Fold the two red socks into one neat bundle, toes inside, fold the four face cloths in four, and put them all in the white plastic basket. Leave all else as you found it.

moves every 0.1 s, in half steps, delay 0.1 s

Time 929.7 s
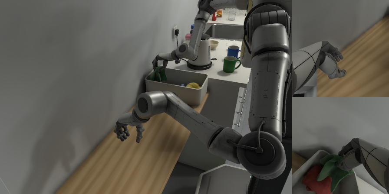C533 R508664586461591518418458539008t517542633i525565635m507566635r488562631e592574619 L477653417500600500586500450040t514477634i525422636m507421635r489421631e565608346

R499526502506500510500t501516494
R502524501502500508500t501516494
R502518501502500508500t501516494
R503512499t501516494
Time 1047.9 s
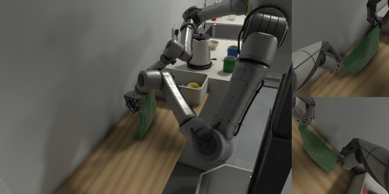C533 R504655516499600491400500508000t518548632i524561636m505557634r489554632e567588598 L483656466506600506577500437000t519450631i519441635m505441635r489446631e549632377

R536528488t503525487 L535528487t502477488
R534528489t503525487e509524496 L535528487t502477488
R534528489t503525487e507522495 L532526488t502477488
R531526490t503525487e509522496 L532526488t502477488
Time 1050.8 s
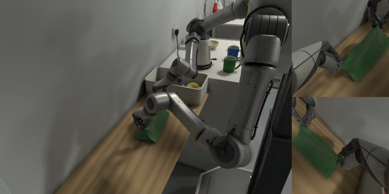C533 R508679515500600491400501508000t518548632i524561636m505557634r489554632e572602593 L486680465505600507577500437000t519450631i519440635m505441635r489446631e559638379

R477526513t503525487 L475528512t502477488
R478528511t503525487 L475528512t502477488
R481528510t503525487 L479530509t502477488
R483528511t503525487 L482528508t502477488
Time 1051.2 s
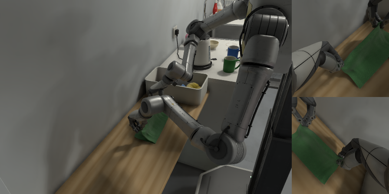C533 R503685517500600491400501508000t518548632i524561636m505557634r489554632e572603592 L481686467505600507577500437000t519450631i519440635m505441635r489446631e557638382

R488528509t503525487 L484528507t502477488
R491528509t503525487e500512488 L487528507t502477488
R492526507t503525487e497508489 L493526505t502477488
R494522506t503525487 L494522503t502477488
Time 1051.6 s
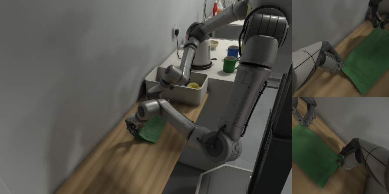C533 R500692519500600491400501508000t518548632i524561636m505557634r489554632e572607589 L477692469505600507577500437000t519450631i519440635m505441635r489446631e555640386

R497518505t503525487 L494520503t502477488
R498516504t503525487 L495518504t502477488
R499510502t503525487 L499510502t502477488
Rt503525487 Lt502477488
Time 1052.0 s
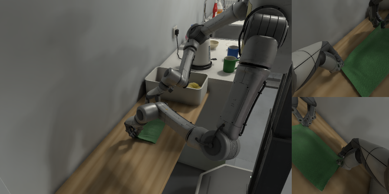C533 R499696519500600491400500508000t518548632i524561636m505557634r489554632e572609587 L476697470505600507577500437000t519450631i519440635m505441635r489446631e555640388

R502500501t503525487 Lt502477488
Rt503525487 Lt502477488
Rt503525487 L502500501t502477488
R504498500t502520490i498483493m501496498r500502500 Lt501483492i502517493m501506497r500498500
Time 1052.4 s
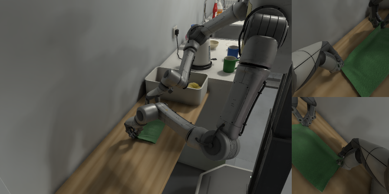C533 R498696519500600491400500508000t518548632i524561636m505557634r489554632e572609587 L476697470505600507577500437000t519450631i519440635m505441635r489446631e555640388

R507498499t499503497i500495497m501504500r500508500 Lt499500498i504505497m502498498r500491500
Rt497486501i501507499m501512501r500510499 Lt497516503i503493500m502490500r500485501
Rt497482502i501509500m500514502r500514500 Lt496520503i502488500m501488500r500490500
Rt497480503i500509500m500513502r500509500 Lt496522504i502488501m501489501r500491500
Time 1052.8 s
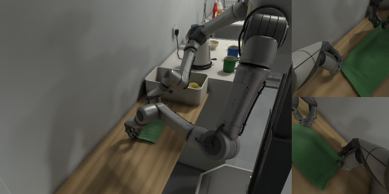C533 R499696519500600491400500508005t517543632i525564635m506564634r489562631e573609587 L476697470505600507577500437002t518455632i523438635m506436634r489435632e555640388

Rt498491502i500505501m500505501r500507500 Lt497517502i502491501m500492501
R500496500t500498500i500501500m500501500 L499496502i502494500
R496496503m500498500 L496496503t499504500i501498500
R491496504 L491496504t501496500
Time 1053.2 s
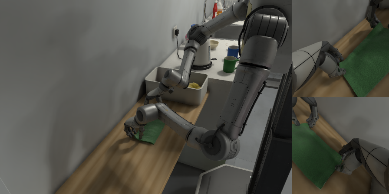C533 R499696519500600491400500508026t515530634i525571635m506572635r489571631e572609587 L475697470505600507577500437034t514476635i526426635m506426635r489429632e554640389

R487496507 L487496507t501489498i499504499m500502499r500503500
R482494508 L482494508t501497500i499501500m500501500r500501500
R478494511 L478492511t500498500
R475490512 L475488512t500493498i499503499m500502499r500501500
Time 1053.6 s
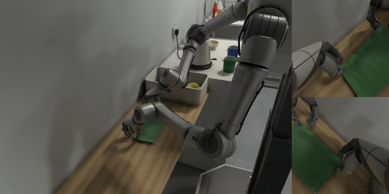C533 R495696521500600491400500508024t515530634i525571635m506571635r489571631e571608587 L472696471505600507577500437026t515469634i525428635m506427635r489430632e551639391

R476484510e483480498 L476484510t500499500i500501500m500502500r500499500
R479472509e480474503 L478472511t500496499i500502500r500501500
R481462510e483470506 L482462508t499504501i500498501m500499501r500498500
R484450507e484466512 L484450507i500500501m500501500
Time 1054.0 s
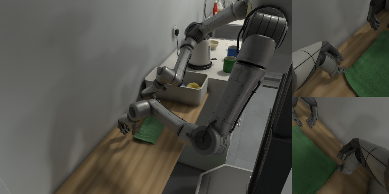C533 R491693523500600491400500508024t515530634i525571635m506571635r489571631e568604587 L467694473505600507577500437022t516467634i525429635m506428635r489430632e547638392

R490444506e483460514 L488444505i500501500
R496456503 L495458504i500501500
R499478502 L499478502
R502496501
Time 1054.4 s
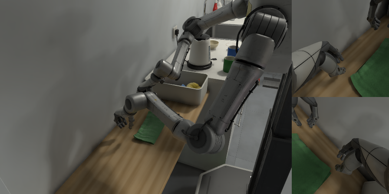C533 R488682524499600491400500508024t515530634i525571635m506570635r489571631e566597590 L464684474505600507577500437024t515469634i525429636m506429635r489429632e543636392

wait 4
L503498499
hold
hold
R504490502501496503500t500499501i500501500m500502500r500502500 L505492503500506500500t500501500m500499500r500499500
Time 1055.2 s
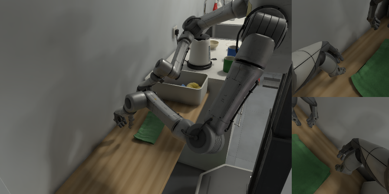C533 R488683524500600491400500508024t515530634i525571635m506570635r489571631e566597590 L464683474505600507577500437024t515469634i525429636m506429635r489429632e543636392

R505480503501494503500t499495500i500505500m500505500r500505500 L511486506500512500500t499504500i500496500m500496500r500496500
R507472504502492505500t499493500i500508500m500508500r500508500 L516480509499516502500t499507500i500493500m500492500r500493500
R509470505502492505500t499494500 L518480510499518502500t498510500i500490500m500490500r500490500
R511468506502492505500r500503500 L519480511499520502500t498511500i500489500m500489500r500489500
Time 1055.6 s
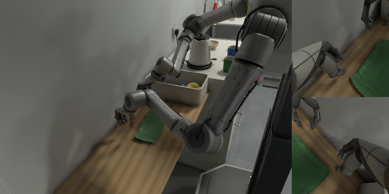C533 R488679524497600492400497503035t514525634i525577635m506577635r489578631e566595592 L466681475505600506572501430034t514474634i525424636m506424635r489423632e541634390

R509466505502490505500 L519480511497522501500t498511500i500489500m500489500r500489500
R509466505501488507500 L523480513497524501500t498510500i500489500m500490500r500490500
R511464504499488506500e505474521 L524482515499524502500i500493500
R513462505501488507500 L525482516499526502500
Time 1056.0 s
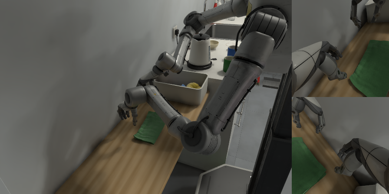C533 R490671526493599492400492495040t514523634i525579635m506579635r489579631e569590598 L471677478504600503557500418063t512488634i525409636m506410635r489409632e537630387

R513460505501486507500 L525484516499528502500
R513460505501486507500 L527486517500528500500
R514460503501486507500 L529490518499528502500
R514462503501484507500 L532494520499530502500
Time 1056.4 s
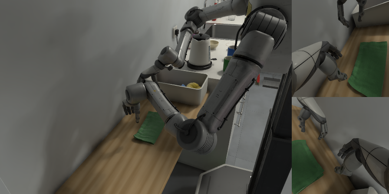C533 R492663526488599492402487485040t514523634i525579635m506579635r489579631e571585603 L476675481503600502540500408064t512489634i525409636m506409635r489408632e533626385

R514460503500482509500 L534498521499532502500
R516460504500480509500 L538502523500534500500
R518460505500480509500e517472523 L540504527502534501500
R519460503499478511500e517470523 L542508528502534501500
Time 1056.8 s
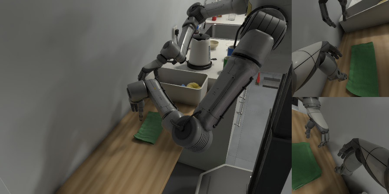C533 R495655527483598491406481471040t514523634i525579635m506579635r489579631e575580608 L483675486502600501516500401064t512489634i525409636m506409635r489408632e529623386

R520460502499478511500 L544512529502534501500
R520464502498480508500 L542514528502534501500
R520464502498480508500 L542516528502534501500
R518466501499478511500 L536516526501534503500
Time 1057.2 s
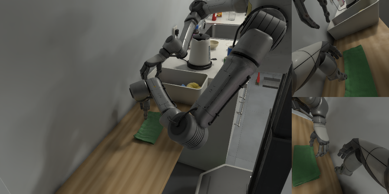C533 R498647527478597487413474458040t514523634i525579635m506579635r489579631e580575612 L492678492501600501491501400064t512489634i525409636m506409635r489408632e526622389

R516468500499478511500 L532518525501534503500
R515470497497478510500 L528520520500528500500
R515472497495480509500 L523522517500522500500
R516476495494482506500 L519526515500514500500
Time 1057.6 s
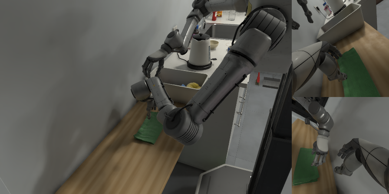C533 R501641527473594482423467445040t514523634i525579635m506579635r489579631e584573616 L497683496501600501471501404064t512489634i525409636m506409635r489408632e523622394

R515478497494482506500 L518528512500510500500
R514478496494482506500 L515530510500508500500
R511482497494482506500 L511532508500508500500
R510488499494484506500 L509530505500508500500
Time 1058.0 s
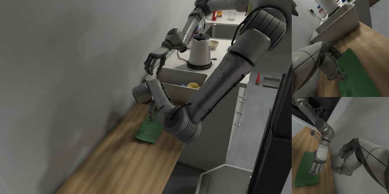C533 R503636526472592475432462437040t514523634i525579635m506579635r489579631e588572618 L500690499501600501464501407064t512489634i525409636m506409635r489408632e524624398

R507492499495488504500 L505526503
R505494498496492503500 L502522501500502500500
R504494497497496501500 L501520498500502500500
R504496497497498501500 L502518496
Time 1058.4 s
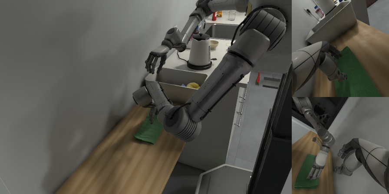C533 R504635526471591470437459434040t514523634i525579635m506579635r489579631e590574618 L500695499501600501462501408064t512489634i525409636m506409635r489408632e524625400

R504496497499498502500 L503516499
R503498499499496502500 L503514499
L503510499
hold
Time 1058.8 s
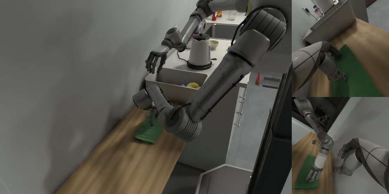C533 R504635526471591469439457433040t514523634i525579635m506579635r489579631e590574619 L501698499501600501461501408064t512489634i525409636m506409635r489408632e525626401

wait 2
Lt500501499m500499500
hold
R502498496
hold
R502498496
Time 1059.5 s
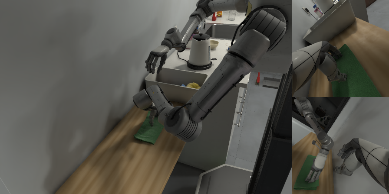C533 R504635525471591469439458433040t514523634i525579635m506579635r489579631e590574618 L501698499501600501462501408065t512490633i525409636m506409635r489408632e525626401

hold
Lt500500501
hold
L501502498
Li500499499
L503502499m501499501
Lt500499500i500501500m500501501r500501500
L503504499t500497499i500503500m500501500r500504500
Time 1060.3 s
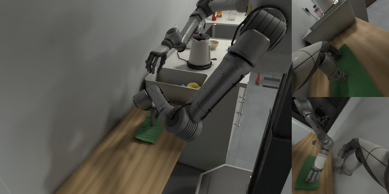C533 R504635525471591469439457433040t514523634i525579635m506579635r489579631e590574618 L501698499501600501462501408065t512490634i525408635m507409636r489408632e525626401

Lt501489499i500507500m500503499r500506500
Lt501481498i500511500m500506499
L501502498503500499500t501479497i499513499m500507499r500505500
L501504498t501482497i499512499m500508499r500506500
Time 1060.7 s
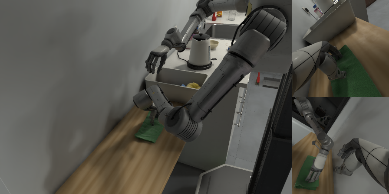C533 R504635525471591469439457433040t514523634i525579635m506579635r489579631e590574618 L501699500501600502462502408043t515475633i525418635m507414634r489414632e525626401

Lt500487498i499511499m500508500r500507500
Lt499493499m500507500r500507500
Lt499497500m500506500r500507499
Lt499500501i501504500m500505501r500507499
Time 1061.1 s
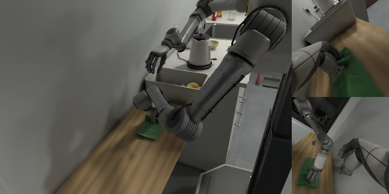C533 R504635525471591469439457433040t514523634i525579635m506579635r489579631e590574618 L501699500501600503462503408024t516464631i524427634m506422634r489423632e525626401

Lt499501501
Lt499501501m500503500r500504500
L501504498500500500500t499499501i500503500m500503500r500504500
Lt499498500i500503500m500503500
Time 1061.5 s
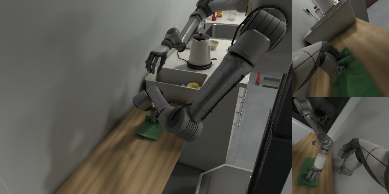C533 R504635525471591469439457433040t514523634i525579635m506579635r489579631e590574618 L501699500501600503462503408021t516465632i525429635m507426634r489429631e525627401

Lt499496499i500504499m500504500r500503500
L500504496500500500500t500490497i499508498m500506499r500503500
R501498498 Lt500489497i499509498m500506499
Lt500488497i499508498
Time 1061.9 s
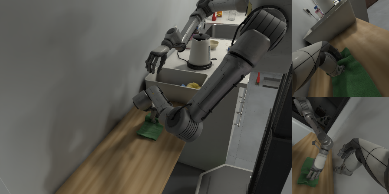C533 R504635525471591469439457433040t514523634i525579635m506579635r489579631e590574618 L501699499502600503462503408014t517461632i524433634m507430634r489433631e525626401

L501502498502500501500t500489497i499508498m500505499r500502500
Lt500489496
L503502499501500498500t500489496i499508498m500505499r500502500
L503504499501500498500t500489496r500502500
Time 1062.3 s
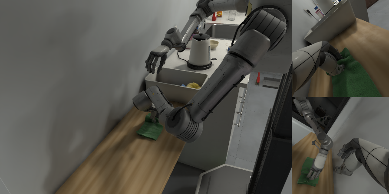C533 R504635525471591469439457433040t514523634i525579635m506579635r489579631e590574618 L500699499501600504462504408011t517460632i524434634m507432634r489434631e525627400

Lt500489496
Lt500488496i500508498
Lt500488496m499504499
Lt500488496r500501500
Lt500488496i499508498m500505499
Lt501487496r500501500
Lt501487496i499508498r500501500
Lt501487495i499509497r500502500
Lt501486495m499505498
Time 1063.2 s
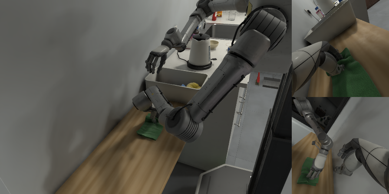C533 R504635525471591469439457433040t514523634i525579635m506579635r489579631e590574618 L501699499502600504462505408009t517460632i525435635m507433635r489437631e525627400

Lt501486495
Lt501486495
Lt501486495
Lt501486495
L501502498502500501500t501486495
L501496498t501486495
R502498496499498502500 L500490496503500499500t501486495
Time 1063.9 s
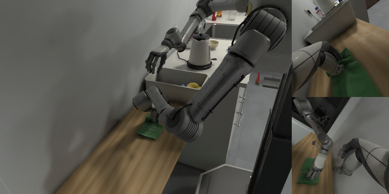C533 R504635525471591469439457433040t514523634i525579635m506579635r489579631e590574618 L501699499502600505462505408009t517460632i525435635m506434634r489438631e526627400

L500482496t501486495
R502498496497496501500 L500476496503500499500t501487495
R505496496496496503500 L498472495505500498500t501487495
L499470493t501487495
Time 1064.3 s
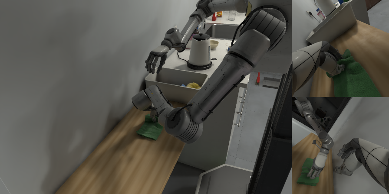C533 R504635525471590467441456432040t514523634i525579635m506579635r489579631e591576618 L500695499503600506462507408009t517459632i525435635m506434634r489438631e525625397

R503496495498498504500 L500468491505500498500t501487495
R501498494496496503500 L500466491t501487495
R501498494496494503500 L497464489506500497500t501487496
R503498495495494504500 L497460489509500496500t501487496
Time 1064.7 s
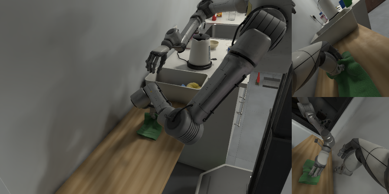C533 R504634524470588464443453432040t514523634i525579635m506579635r489579631e592578618 L500689497504599510462510408008t517459632i525435635m506434634r489438631e524623394

R503496495494494506500 L496460486512500495500t501487496
R504498493493494505500 L495458484515500494500t501487495i499510497m500506498r500501500
R502496492493494505500 L496456482516500493500t501487495
R502498492493494505500 L494452481516500493500t501487495
